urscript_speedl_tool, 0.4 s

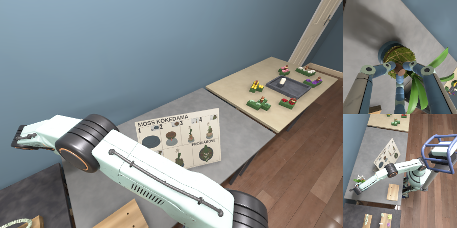R -431 633 425, 21 89 42, 78 -41 48, 19, tips 0 -20 146, 14 8 146, -15 8 146. Base. Camera 765, 0 68 73, 100 0 0

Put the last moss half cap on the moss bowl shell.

speedl(in_tool([-0.004, -0.008, 0.016, 0.00, 0.00, 0.00]), a=5)
rq_move(227)
set_thumb([0.000, 0.000, 0.000])
set_index([0.000, 0.000, 0.000])
set_middle([0.000, 0.000, 0.000])
set_base([0.000, 0.000, 0.000])
